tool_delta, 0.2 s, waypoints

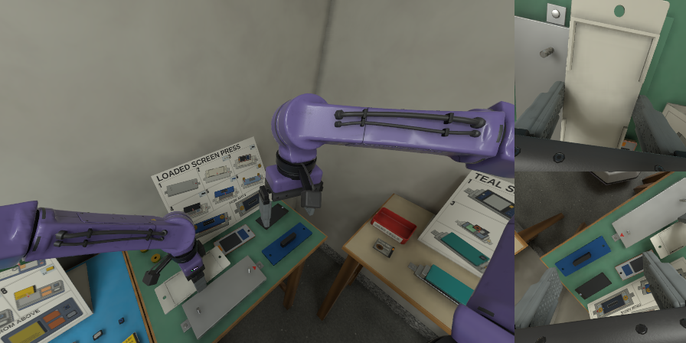R 67 340 287, 0 100 0, -95 0 -30, 94. L -184 592 271, 0 100 0, -66 0 75, 79. Base. Camera 670, 0 62 79, 100 0 0

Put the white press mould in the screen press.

R500500500 L461448499500500502490 B500500500
